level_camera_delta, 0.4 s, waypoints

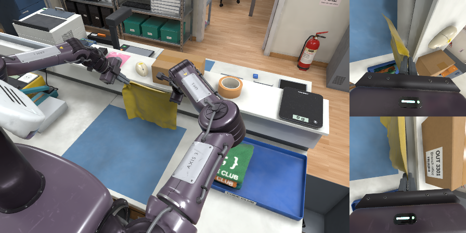R 6 694 802, -9 83 55, 34 -49 80, 2. L -231 684 898, 56 79 25, 28 -47 84, 2. Base. Camera 975, -1 72 70, 100 1 0

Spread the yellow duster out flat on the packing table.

R486523468505501496498 L486524468499494503503 B500500500
